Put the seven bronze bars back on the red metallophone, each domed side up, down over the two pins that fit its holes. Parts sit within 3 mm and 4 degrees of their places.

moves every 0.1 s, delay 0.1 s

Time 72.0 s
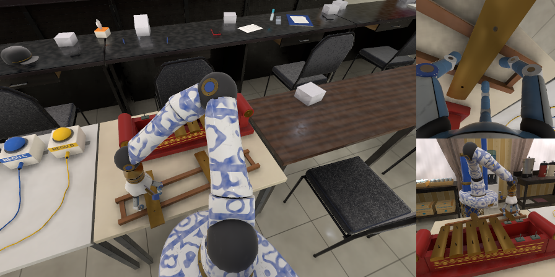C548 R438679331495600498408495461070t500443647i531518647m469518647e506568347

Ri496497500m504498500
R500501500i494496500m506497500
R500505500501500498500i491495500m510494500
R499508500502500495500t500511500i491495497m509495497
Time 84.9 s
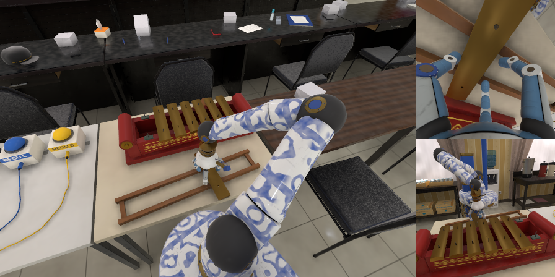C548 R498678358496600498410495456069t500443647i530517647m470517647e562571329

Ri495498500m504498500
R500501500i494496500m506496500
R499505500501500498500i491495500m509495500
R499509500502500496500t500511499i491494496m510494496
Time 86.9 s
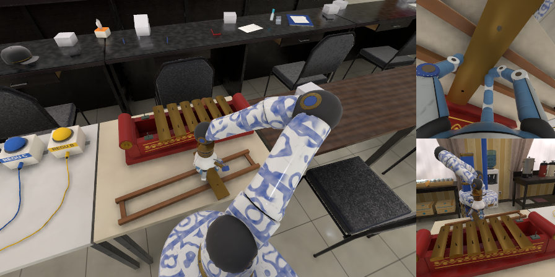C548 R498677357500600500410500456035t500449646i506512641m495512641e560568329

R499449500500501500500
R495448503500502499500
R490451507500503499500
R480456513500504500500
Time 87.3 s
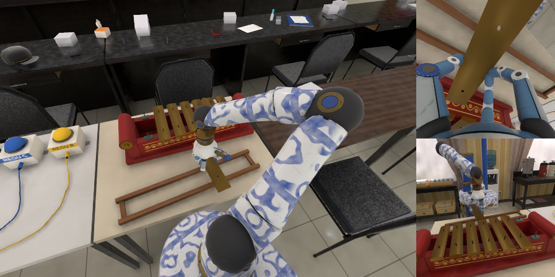C548 R497658358499600500410500457035t500449646i506512641m495512641e560560320

R471463518500504500500
R462474524e471501527
R457484528500502499500e466506534
R454492530500502500500e461509535
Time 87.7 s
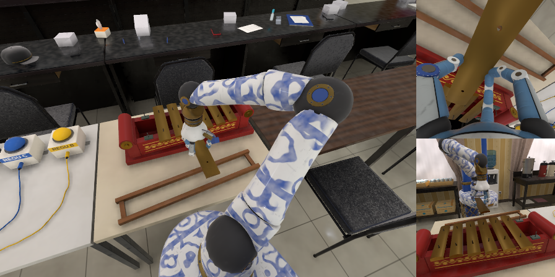C548 R486644365500600500408499462035t500449646i506512641m494512641e552557324

R453495530501502500500
R454496530
R454496530502502500500
R454496530
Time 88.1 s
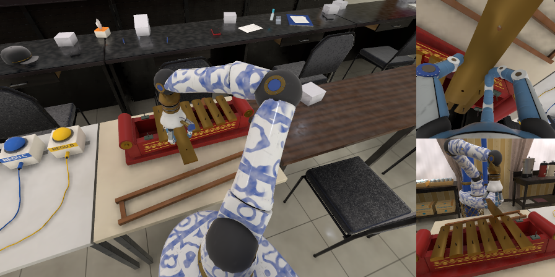C548 R467643378500600499407499464035t500449646i506512641m494512641e536562338

R454496530501502500500
R454496530
R454496530502502500500
R455496529502502500500t500538489i480480480m520480480
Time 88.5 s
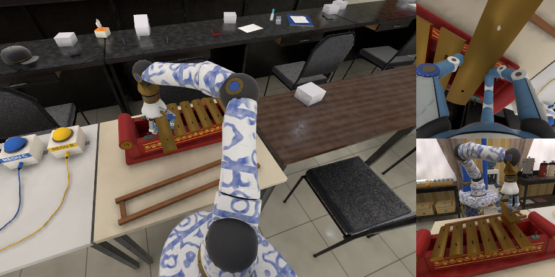C548 R448643390500600498406499467035t500449646i506512641m495512641e517570348

R457496529
R463499525502501500500
R470502520
R480506513
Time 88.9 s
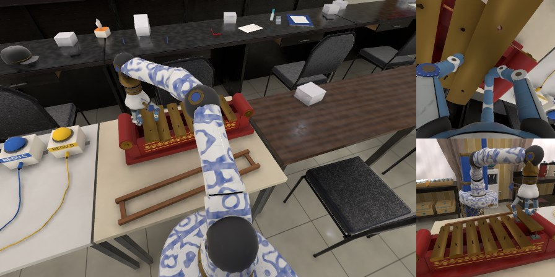C548 R430643402500600498405499468035t500450646i506512641m494512641e494582352

R488509508
R495506505
R499500502501500500500
hold
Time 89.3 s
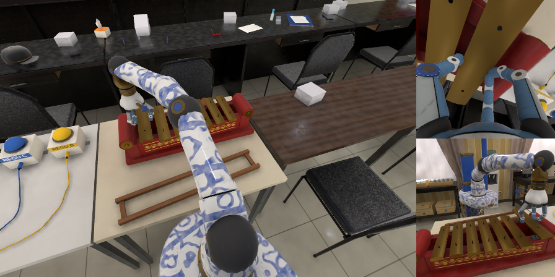C548 R424648406500600499405500469035t500449646i506512641m495512641e484588351

hold
hold
R501496499
hold
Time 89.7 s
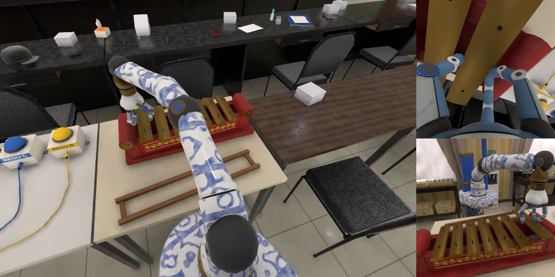C548 R424648406500600500405499469035t500449646i506512641m495512641e484588351

R502495499
hold
hold
hold
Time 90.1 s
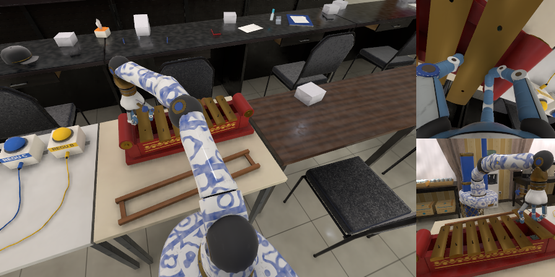C548 R424648406499600500405499469035t500449646i506512641m495512641e485588351

R502497499
R503499500
R503500500500500499500
R502500500
R501500499
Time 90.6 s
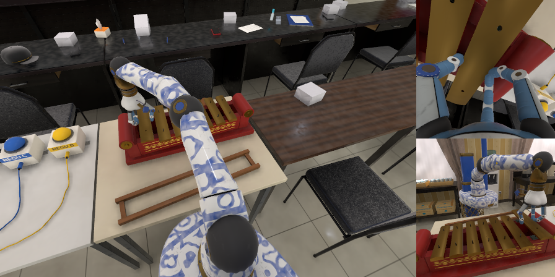C548 R425649406500600499405500469035t500449646i506512641m495512641e486588352

R501501499
R501502499
R500502499
R501500499
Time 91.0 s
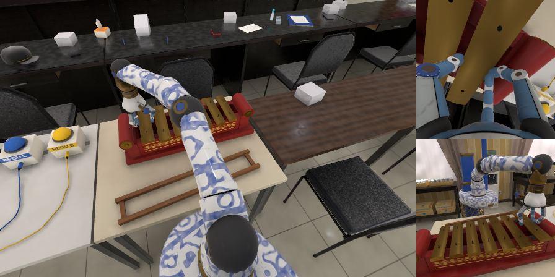C548 R425651406500600499405500469035t500449646i506512641m495512641e486589352

hold
hold
R500496499
hold
R500500499
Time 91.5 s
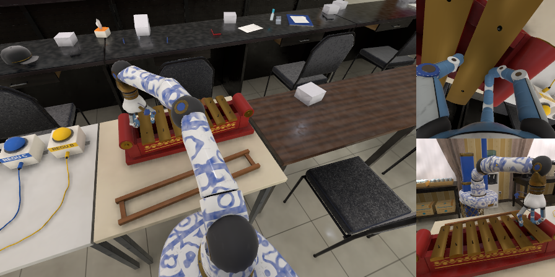C548 R425652406500600499405500469035t500449646i506512641m495512641e486589352

R501504499
R501506499
R500505500
R500503499
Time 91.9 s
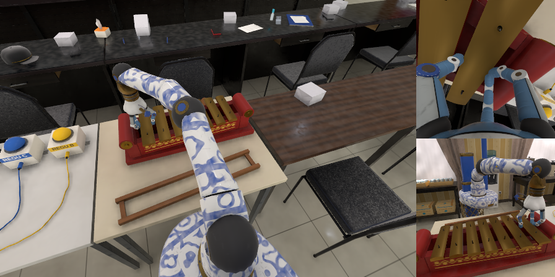C548 R425655406500600499405500469035t500449646i506512641m495512641e487590353

R500501499
R501499499
hold
hold
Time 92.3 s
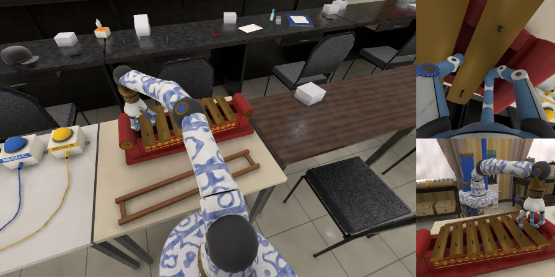C548 R425656406500600500405500468035t500450646i506512641m494512641e487591353

R500501499t500535491i482485484m518485484
R500500499t500525496i499495497m501495497
Rt500512500i521508505m479508505
Rt500507500i529512505m471512505
Rt500507500i532512505m468512505
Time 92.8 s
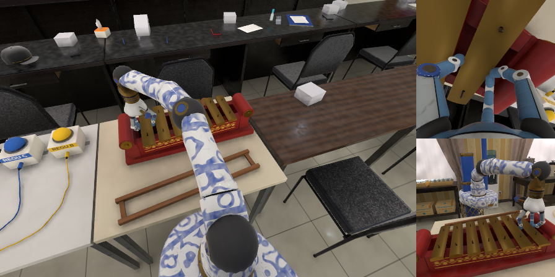C548 R425656407501600500405501469040t500451646i508515642m492515641e486591353

Rt500507500i522505502m477505502
R498499499t500509500i508499501m491499501
R498498499t500510500i501497500m499497500
R498492498t500511499i498498500m503498500
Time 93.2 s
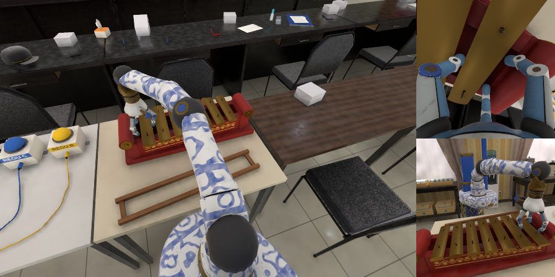C548 R425656407501600500405501469079t500451647i540523647m460524647e486591353

R498485498500500501500t500508499i501501500m500501500
R498478498
R498474499t500502499i503502500m497502500
R500466500t500490500i507504500m493504500
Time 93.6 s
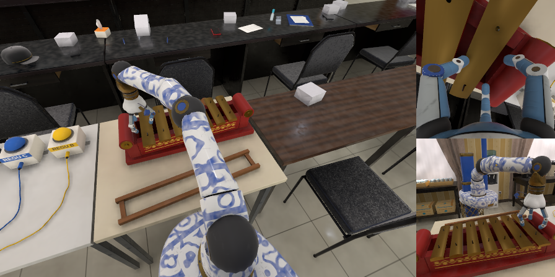C548 R425651406500600500405500469072t500459647i539523647m461523647e486589353

R501459500t500489500
R500463499t500491501
R500470499t500496500
R499473500500499500500e484503494
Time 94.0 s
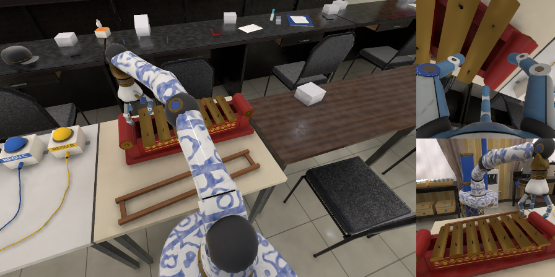C548 R425636406500600500405500469088t500449647i545526647m455526647e482585349

R500476499e487510498
R502487500e493509500
R502495500e498504500
hold
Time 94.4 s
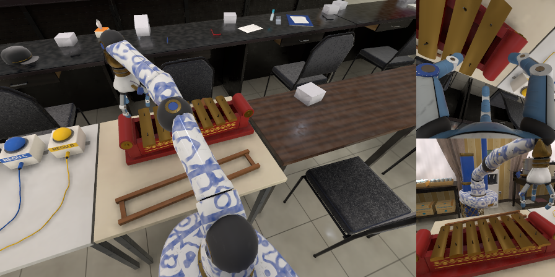C548 R425627406499600500405499468090t500447647i546527647m454527647e478587348

hold
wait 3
R500500500
hold
R500501500
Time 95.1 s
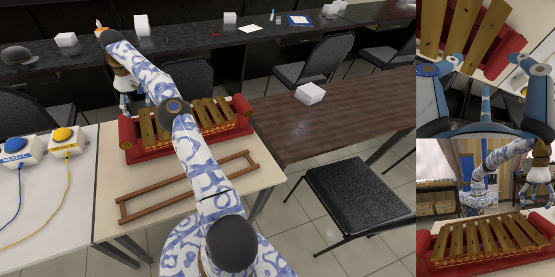C548 R425627406500600500405500468090t500447647i546527647m454527647e477587348

hold
hold
R500499500
hold
hold
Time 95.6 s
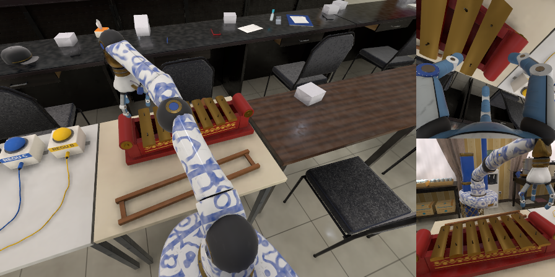C548 R425627406500600500405500468090t500447647i546527647m454527647e477587348

hold
hold
hold
hold
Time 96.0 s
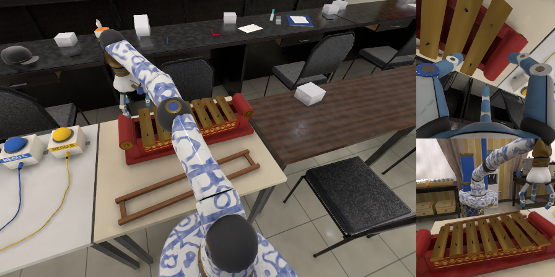C548 R425627406500600500405500468090t500447647i546527647m454527647e477587348

hold
hold
hold
hold
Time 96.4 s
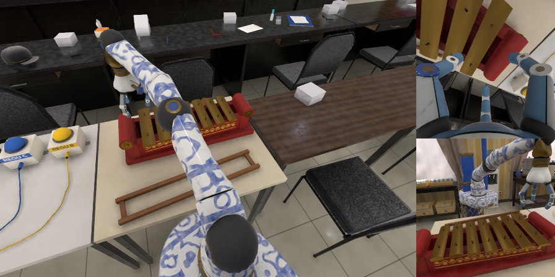C548 R425627406500600500405500468090t500447647i546527647m454527647e477587348

done
